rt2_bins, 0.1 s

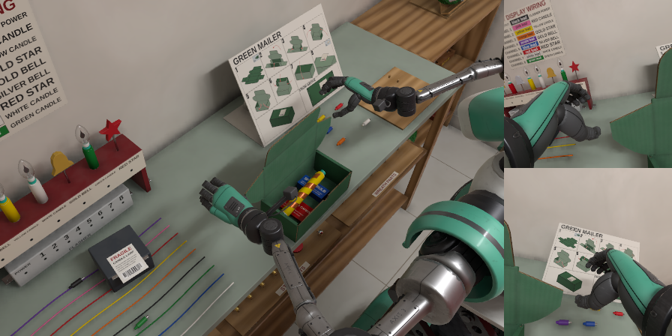R 581 -118 174, 56 36 -74, 83 -22 52, 62, tips 15 8 124, 21 85 125, 4 85 125, -12 86 121, -28 88 109. L 562 330 177, 60 -33 -73, -80 -27 -53, 62, tips 15 -9 124, 21 -86 126, 4 -85 125, -12 -86 122, -27 -88 109. Base. Camera 9 809 1142, 45 -46 -76, -72 -69 0

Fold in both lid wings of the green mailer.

0 128 128 128 128 128 128 90 128 128 128 128 128 128 128 128 128 128 128 128 128 128 128 129 128 128 128 128 128 90 128 128 128 128 128 128 128 128 128 128 128 128 128 128 128 128 128 128
